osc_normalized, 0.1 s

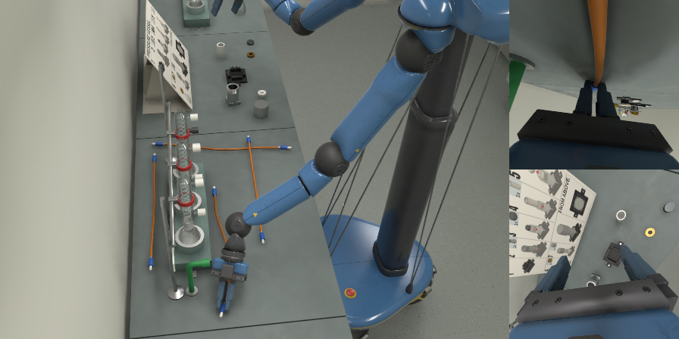R 491 -666 1083, 36 -10 -93, -80 -54 -25, 94. L 602 486 820, 26 69 -67, -94 35 0, 13. Base. Camera 643 1377 2213, -10 -71 -70, -99 12 1

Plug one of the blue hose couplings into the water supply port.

[0.000, 0.000, 0.000, 0.000, 0.000, 0.000, -1.00, -0.059, 0.001, 0.058, 0.000, 0.000, -0.014, 0.99, 0.000, 0.000, 0.000]
